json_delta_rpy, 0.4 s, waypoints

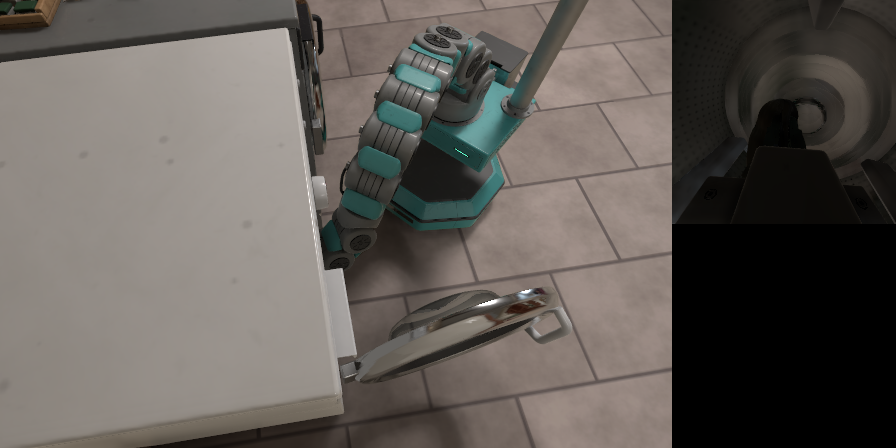R 885 -88 482, 86 -51 1, -51 -86 -1, 10. Camera 862 304 1277, -33 -32 -89, -66 75 -3

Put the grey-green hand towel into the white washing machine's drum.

{"arm": {"position": {"x": 11.4, "y": -34.1, "z": -47.7}, "rotation": {"roll": -0.3, "pitch": -1.5, "yaw": -5.9}, "grip": 0.08}}
